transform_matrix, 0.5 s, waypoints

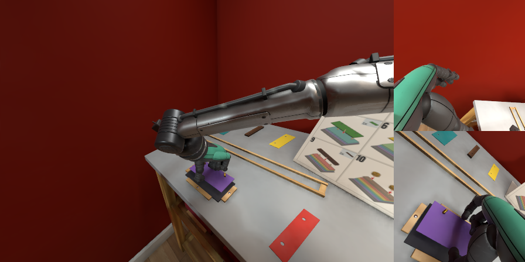R 553 71 21, 1 0 -100, 82 -57 1, 34, tips 15 14 111, 16 80 111, 6 45 63, -10 43 56, -22 42 51. L 340 349 333, 72 -40 -57, -43 -90 9, 96, tips 15 12 123, 21 -106 124, 4 -106 125, -13 -107 122, -28 -104 102. Base. Head 14 6. Camera 263 22 320, 86 23 -46, 22 -97 -9
right matrix: 0.571 0.821 0.011 0.553 0.821 -0.571 -0.002 0.071 0.004 0.010 -1.000 0.021; gripper: 0.034; thumb: 0.015 0.014 0.111; index: 0.016 0.080 0.111; middle: 0.006 0.045 0.063; ring: -0.010 0.043 0.056; little: -0.022 0.042 0.051
left matrix: 0.546 -0.426 0.721 0.340 -0.176 -0.900 -0.399 0.349 0.819 0.091 -0.567 0.333; gripper: 0.096; thumb: 0.015 0.012 0.123; index: 0.021 -0.106 0.124; middle: 0.004 -0.106 0.125; ring: -0.013 -0.107 0.122; little: -0.028 -0.104 0.102
base: 0.000 0.000 0.000
head: 0.236 0.105

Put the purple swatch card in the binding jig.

right matrix: 0.572 0.820 0.011 0.553 0.820 -0.572 -0.001 0.071 0.006 0.009 -1.000 0.007; gripper: 0.019; thumb: 0.015 0.017 0.110; index: 0.016 0.076 0.110; little: -0.022 0.042 0.050
